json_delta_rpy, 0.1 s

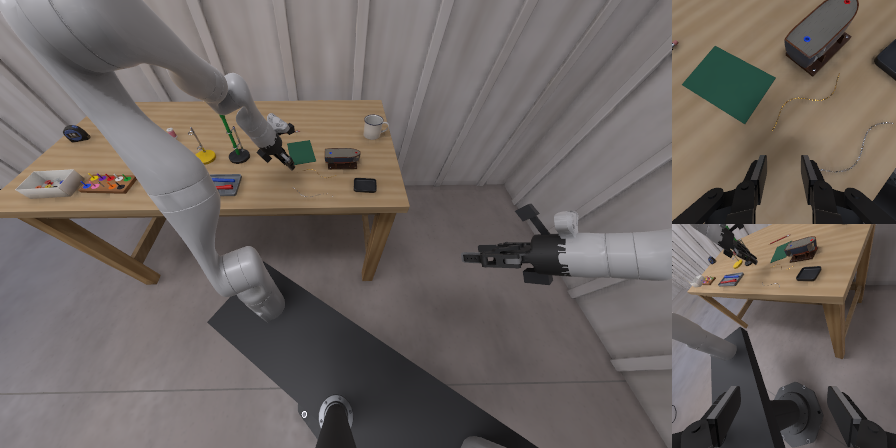R 377 -97 1044, -1 72 -70, 80 -41 -43, 85. L 464 556 946, 39 -6 -92, -21 -98 -3, 37. Camera 4 39 1496, 48 31 -82, 55 -84 0

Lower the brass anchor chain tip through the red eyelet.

{"left": {"position": {"x": 15.2, "y": 1.7, "z": -8.6}, "rotation": {"roll": 0.0, "pitch": 1.9, "yaw": -0.6}}}
